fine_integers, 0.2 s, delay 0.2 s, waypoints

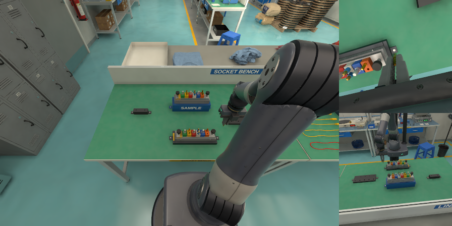R 408 -149 137, 0 -1 -100, 0 -100 1, 6. Base. Head 0 52. Camera 16 153 713, 62 0 -78, 0 -100 0
40830,-14941,13674,31363,6,40,635,0,0,0,11,9002

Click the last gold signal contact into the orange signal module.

37815,-6985,13367,31445,-2,-137,0,11,10,0,60,8924
